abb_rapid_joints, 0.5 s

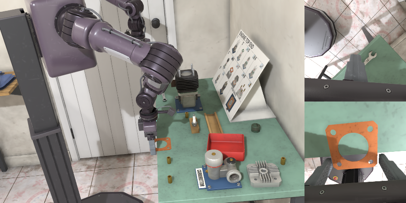R joints 66 60 -118 122 -51 -34 166, 257 -224 5, 0 0 -100, -40 -92 0, 91. L joints 107 53 -126 112 -65 1 -109, 425 251 151, 0 0 -100, 97 25 0, 0. Torso joints 811. Base. Camera -99 -1223 755, 31 83 -47, 91 -41 -11
T_ROB_R: MoveAbsJ [66.4,60.0,-118.0,121.7,-51.0,-34.0,166.1], vmax, fine, tool0;
T_ROB_R: g_MoveTo 90.8;
T_ROB_L: MoveAbsJ [106.6,52.6,-126.3,112.2,-65.1,0.8,-108.8], vmax, fine, tool0;
T_ROB_L: g_MoveTo 0.0;
Set_torso [810.9];
Set_base [0.0,0.0,0.0];

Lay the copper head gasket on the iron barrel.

T_ROB_R: MoveAbsJ [66.5,59.9,-117.9,121.6,-51.3,-33.7,165.7], vmax, fine, tool0;
T_ROB_R: g_MoveTo 73.4;
T_ROB_L: g_MoveTo 0.4;
Set_base [-0.1,0.1,0.0];
